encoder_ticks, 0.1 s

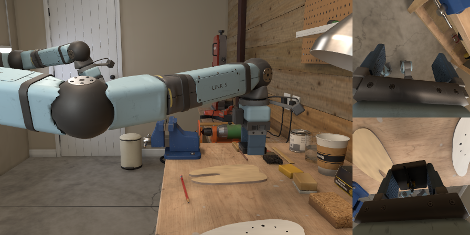R joints 75 61 -64 54 76 -96 35, 656 -724 132, 0 0 -100, -69 -72 0, 55. L joints 93 7 -86 88 77 -81 71, 604 -106 211, 30 -20 -93, -20 -97 14, 94. Torso joints 277. Camera 32 -1099 341, 69 70 -19, 72 -70 -1
2904,2740,1323,2667,2917,950,2445,55,3109,2132,1072,3049,2928,1132,2861,94,277

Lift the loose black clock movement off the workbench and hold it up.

2922,2741,1326,2745,2925,913,2370,45,3101,2117,1047,3073,2784,1268,2860,94,277
